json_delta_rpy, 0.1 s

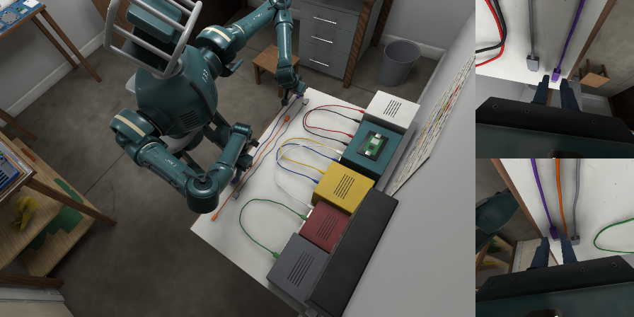R 276 -85 32, 0 -47 -88, 100 0 0, 22. L 280 404 33, 3 46 -89, -100 4 -2, 22. Base. Camera 673 -354 982, -39 31 -86, 80 58 -15

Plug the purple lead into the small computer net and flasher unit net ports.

{"right": {"position": {"x": 0.5, "y": 0.8, "z": -5.0}, "rotation": {"roll": 0.0, "pitch": 0.0, "yaw": -0.3}}, "left": {"position": {"x": -0.1, "y": -0.3, "z": -4.9}, "rotation": {"roll": 0.0, "pitch": 0.0, "yaw": -0.4}}}
